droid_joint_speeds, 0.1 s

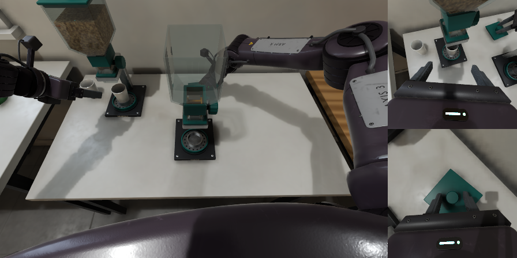R joints 94 25 -125 63 -30 17 -84, 696 -128 33, 35 35 -87, 71 -70 0, 52. L joints 101 78 -95 114 -54 -2 -81, 555 274 206, 56 -31 -77, -47 -88 0, 97. Torso joints 671. Base. Camera 125 -9 588, 53 -8 -84, -14 -99 0

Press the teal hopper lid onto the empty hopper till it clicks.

[0.00, 0.00, 0.00, 0.00, 0.00, 0.00, 0.00, 0.89, 0.00, 0.00, 0.00, 0.00, 0.00, 0.00, 0.00, 0.12, 0.000, 0.000, 0.000, 0.00]
